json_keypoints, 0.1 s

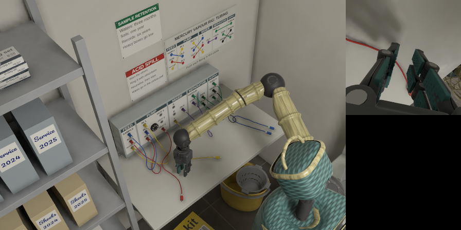R 662 3 68, -2 5 -100, -96 -27 0, 25. Base. Camera -166 687 1539, 56 -44 -71, -67 -74 -7
{"arm": {"points": [664.3, -3.1, 187.4, 683.8, 9.4, 67.5, 640.0, -2.9, 67.7]}, "base": [0.0, 0.0, 0.000]}

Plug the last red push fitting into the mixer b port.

{"arm": {"points": [646.6, 20.1, 184.2, 663.8, 35.7, 64.3, 622.6, 16.3, 64.5]}, "base": [-0.1, 0.0, 0.000]}
